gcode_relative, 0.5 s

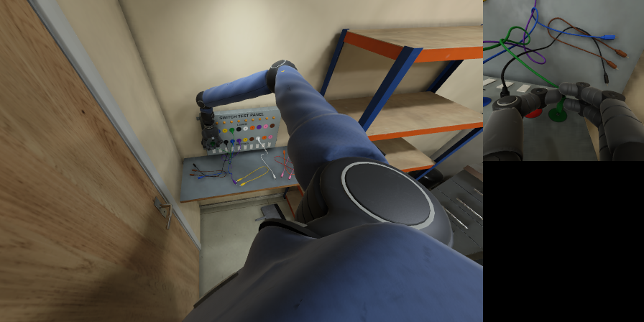R 862 -508 153, 4 -1 -100, 45 89 1, 0, tips 0 -14 160, 15 2 159, -15 11 162. Base. Head -44 46. Camera 116 -64 913, 49 -48 -73, -70 -72 0

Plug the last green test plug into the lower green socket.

G91 G1 X3.3 Y-2.4 Z0.7
